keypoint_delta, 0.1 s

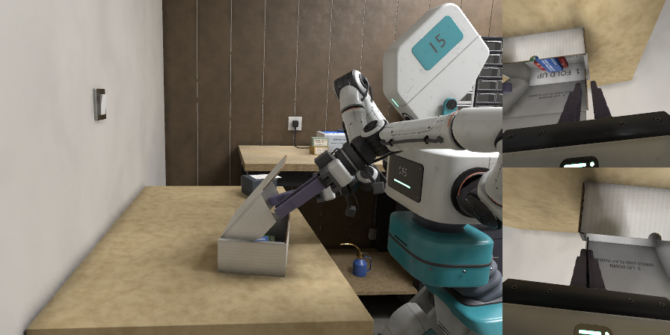R 68 284 1061, -94 31 16, -18 -4 -98, 2. L 73 247 846, -76 64 10, -11 2 -99, 20. Base. Camera 404, 0 18 98, 100 -2 0

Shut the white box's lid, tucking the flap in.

R500501500499500496501500504 L483482462499511479537522552 B500500500
